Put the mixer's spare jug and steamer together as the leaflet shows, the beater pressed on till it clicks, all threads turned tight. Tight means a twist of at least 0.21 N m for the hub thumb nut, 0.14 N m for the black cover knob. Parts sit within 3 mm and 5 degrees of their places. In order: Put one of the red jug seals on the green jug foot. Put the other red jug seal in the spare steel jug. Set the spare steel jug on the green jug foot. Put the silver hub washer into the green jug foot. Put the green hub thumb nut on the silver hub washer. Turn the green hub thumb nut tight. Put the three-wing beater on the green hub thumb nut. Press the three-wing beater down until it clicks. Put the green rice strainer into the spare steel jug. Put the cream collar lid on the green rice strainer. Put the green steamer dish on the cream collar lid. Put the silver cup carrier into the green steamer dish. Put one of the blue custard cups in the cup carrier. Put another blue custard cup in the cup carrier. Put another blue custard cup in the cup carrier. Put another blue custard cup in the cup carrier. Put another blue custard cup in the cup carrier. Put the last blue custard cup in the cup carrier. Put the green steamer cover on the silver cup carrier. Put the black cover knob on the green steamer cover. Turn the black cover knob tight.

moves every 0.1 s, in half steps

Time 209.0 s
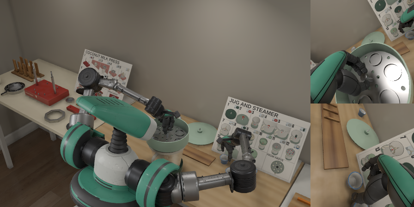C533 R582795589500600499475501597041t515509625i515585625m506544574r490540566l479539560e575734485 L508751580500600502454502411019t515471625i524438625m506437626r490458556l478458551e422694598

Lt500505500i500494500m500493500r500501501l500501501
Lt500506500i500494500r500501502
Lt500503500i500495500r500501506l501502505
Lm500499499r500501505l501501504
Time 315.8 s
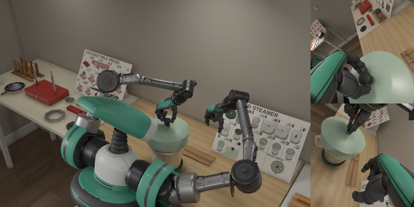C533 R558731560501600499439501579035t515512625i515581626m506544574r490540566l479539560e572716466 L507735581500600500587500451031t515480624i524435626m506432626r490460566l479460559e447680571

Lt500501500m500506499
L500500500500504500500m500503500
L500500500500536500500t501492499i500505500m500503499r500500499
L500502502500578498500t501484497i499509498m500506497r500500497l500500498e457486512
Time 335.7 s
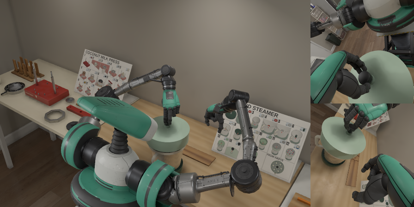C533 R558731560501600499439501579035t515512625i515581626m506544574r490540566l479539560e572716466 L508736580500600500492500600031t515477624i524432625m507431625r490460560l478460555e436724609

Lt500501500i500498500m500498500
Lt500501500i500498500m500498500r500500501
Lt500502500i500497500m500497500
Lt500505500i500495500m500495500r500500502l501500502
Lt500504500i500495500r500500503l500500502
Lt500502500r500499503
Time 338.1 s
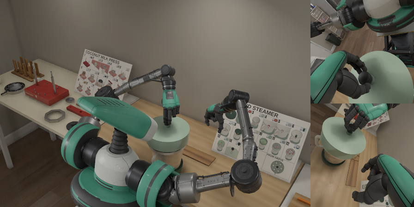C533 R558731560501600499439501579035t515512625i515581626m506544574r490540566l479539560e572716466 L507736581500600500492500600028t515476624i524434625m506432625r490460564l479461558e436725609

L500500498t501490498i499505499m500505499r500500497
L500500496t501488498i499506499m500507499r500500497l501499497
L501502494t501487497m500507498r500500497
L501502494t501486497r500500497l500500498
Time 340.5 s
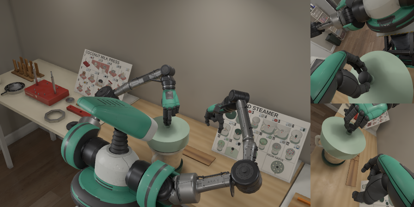C533 R558731559501600499439501579035t515512625i515581626m506544574r490540566l479539560e572716466 L507736580500600500492500600027t514475624i524434626m506432625r490457556l478459551e436725609

hold
L498502504t501483495i498509497m500511496
L497502506
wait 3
L502500498
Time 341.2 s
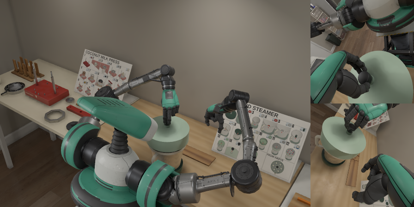C533 R558731559501600499439501579035t515512625i515581626m506544574r490540566l479539560e572716466 L507736581500600500492500600027t514475624i524434625m506432625r490457556l478459551e436725609

L503500494t501487497i499507498m500508498
L503500494t500495499i500502499m500502499
Lt500499500i500499500m500499500
Lt500501500i500498500m500498500
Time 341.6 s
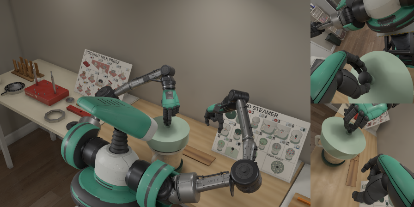C533 R558731560501600499439501579035t515512625i515581626m506544574r490540566l479539560e572716466 L507736580500600500492500600029t514477624i524433625m506432625r490457556l478459551e436725609

Lt500501500i500498500m500498500
Lt500502500i500497500m500497500
Lt500505500i500493500m500494500r500501501l500501501
Lr500503503l501502503
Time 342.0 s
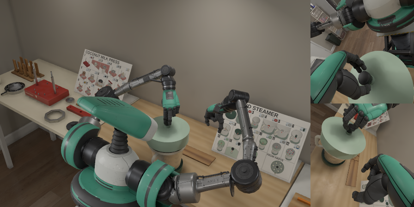C533 R558731560501600499439501579035t515512625i515581626m506544574r490540566l479539560e572716466 L508736580500600500492500600039t514481624i524427625m506426625r490458557l478459552e436725609

Lt501503500r500502506l500502505
Lt501500500
Lr500500503l500500502
Lr500500502l501500502
Lr500500502
Lr500500502l500500502
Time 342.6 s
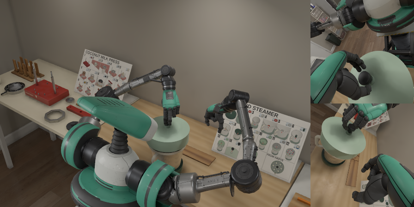C533 R558731560501600499439501579035t515512625i515581626m506544574r490540566l479539560e572716466 L508736580500600500492500600042t515482624i524425625m506425625r490460564l479461558e436725609

Lr500500502l500500502
Lr500500502
hold
L500498502t500497500i500502500m500503500
Lt500495500i500504500m500505500
hold
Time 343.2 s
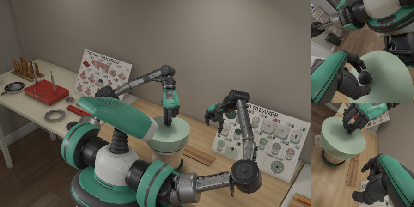C533 R558731560501600499439501579035t515512625i515581626m506544574r490540566l479539560e572716466 L508736580500600500492500600037t515479624i524427625m506427625r490460566l479461559e436725609

Lt500496500i500504500m500505500
Lt500496500i500504500m500505500
Lt500501500i500504500m500505500
Li500504500m500499500
Li500504501
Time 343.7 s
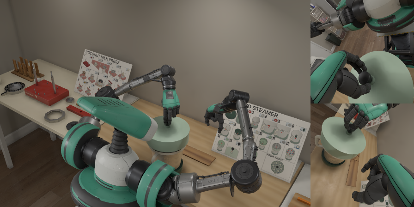C533 R558731560501600499439501579035t515512625i515581626m506544574r490540566l479539560e572716466 L508736580500600500492500600031t515478624i524433625m506431626r490460566l479461559e436725609

Lt500499500i500499501m500501500
Lt500492499i499502499m500506499r500500499
Lt501487498i499504498m500507498r500500497l501500497
Lt501490498
Lt501488498i499505499m500506498r500500497
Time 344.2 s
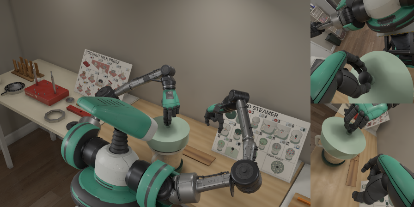C533 R558731560501600499439501579035t515512625i515581626m506544574r490540566l479539560e572716466 L508736580500600500492500600028t515476624i524434625m507432625r490460563l479461557e436725609

L500500496t501487497i499506499m499507498r500500497l501500497
L501500494m499508497r500500497
L503502492t501484496i499507498m500509497r500500497l500500498
L503502492r500500497l500500498
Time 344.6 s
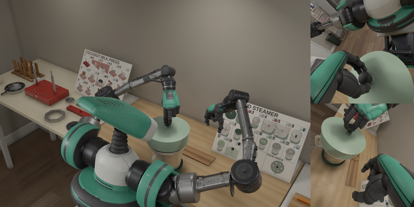C533 R558731560501600499439501579035t515512625i515581626m506544574r490540566l479539560e572716466 L508736580500600500492500600028t515477624i523435625m506434625r491460559l479461554e436725609

Lt501481495i499507498m500509497l500499498e496494500
Lt501479494i499508498m499509497r499499498
L498500502t501478494m499510497l500499499
L497500508t501483496i499506498m500507497r500499499
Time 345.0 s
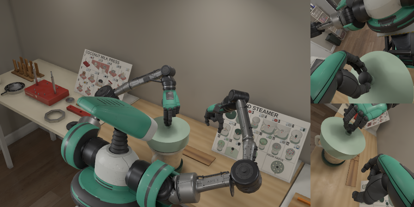C533 R558731560501600499439501579035t515512625i515581626m506544574r490540566l479539560e572716466 L508736579500600500492500600027t515476624i523435625m506433625r490459557l479460552e436724609

L497500508t500495499i500502499m500503499r501500500
Lt500501500i500500499m501500500l500501501
Lt500502500i500499500m500499500r500501501
Lt500503500i500499500
Lt500503500i500498500m500498499
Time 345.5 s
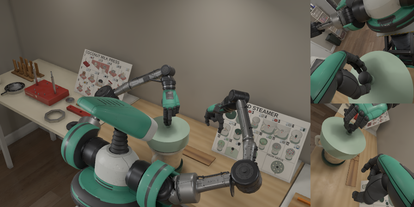C533 R558731560501600499439501579035t515512625i515581626m506544574r490540566l479539560e572716466 L507736580500600500492500600032t515479624i524432625m506431625r491460558l478461553e436724609

Lt500505500i500493500m500494499r500500501l501500501
Lt500503500i500493500m500492500r500500503l501501502
Lm500495500r500501503l500500505
Lm500499500r499499505l500500504
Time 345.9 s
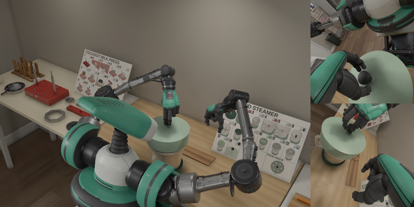C533 R558731560501600499439501579035t515512625i515581626m506544574r490540566l479539560e572716466 L507736580500600500492500600043t515482624i524425625m506424625r491461561l479461556e436724609

Lm500501500
Lr500499503l500500502
Lr500500502
Lr500500502
Lt500499500
L500496500
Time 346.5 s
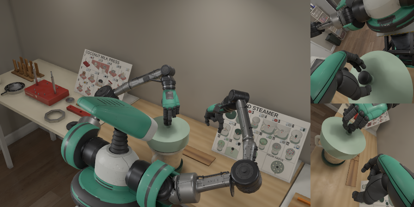C533 R558731560501600499439501579035t515512625i515581626m506544574r490540566l479539560e572716466 L507736580500600500492500600042t515482624i524425625m506425625r490460566l478461559e436724609

L500478500
L498460500500498500500
L487450507500492500500
L474450517500486500500
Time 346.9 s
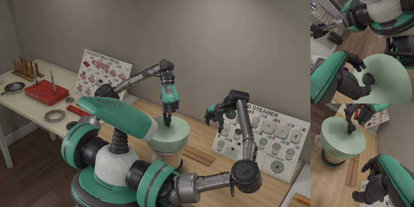C533 R558731560501600499439501579035t515512625i515581626m506544574r490540566l479539560e572716466 L506728581500600500488500599042t515482624i524425625m506425625r490460566l478461559e436721608

L452452535502478500500
L434458551500470500500e424488514
L423468558500466500500e408496514
L421478558500464500500e408500512
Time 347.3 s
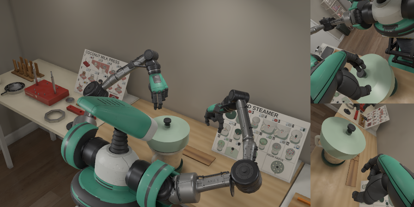C533 R558731560501600499439501579035t515512625i515581626m506544574r490540566l479539560e572716466 L492721592501600500468500595042t515482624i524425625m506425625r490460566l478461559e423719611

L423492558500464500500
L423500558500464500500
L423508558500466502500
L426514555500468502500
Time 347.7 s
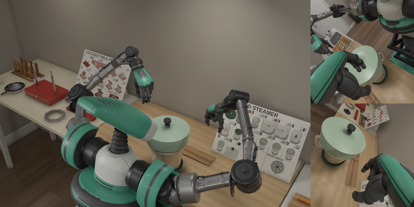C533 R558731560501600499439501579035t515512625i515581626m506544574r490540566l479539560e572716466 L476721603501600500445500583042t515482624i524425625m506425625r490460566l478461559e404722611

L441518542500476500500e433514491
L461518528500484500500
L482510514
hold
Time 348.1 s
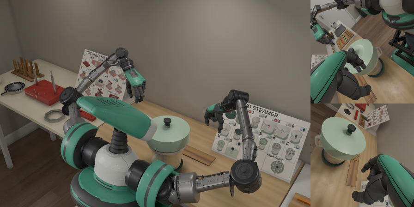C533 R558731560501600499439501579035t515512625i515581626m506544574r490540566l479539560e572716466 L469724609501600500437501578042t515482624i524425625m506425625r490460566l478461559e393725609

hold
hold
hold
hold
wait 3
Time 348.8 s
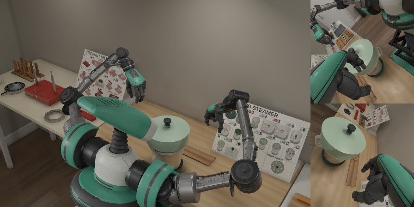C533 R558731560501600499439501579035t515512625i515581626m506544574r490540566l479539560e572716466 L469724609501600500437500578042t515482624i524425625m506425625r490460566l478461559e394725610

L498500500
hold
hold
hold
hold
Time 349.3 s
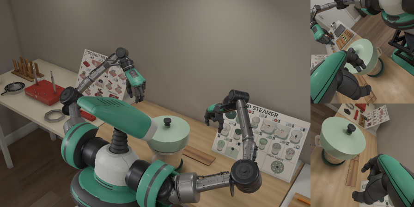C533 R558731560501600499439501579035t515512625i515581626m506544574r490540566l479539560e572716466 L469724609501600500437500578042t515482624i524425625m506425625r490460566l478461559e394725610

hold
hold
hold
hold
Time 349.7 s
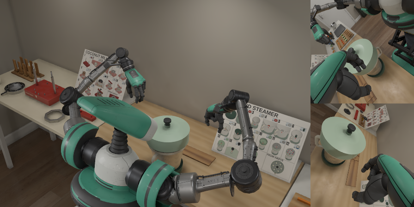C533 R558731560501600499439501579035t515512625i515581626m506544574r490540566l479539560e572716466 L469724609501600500437500578042t515482624i524425625m506425625r490460566l478461559e394725610

done
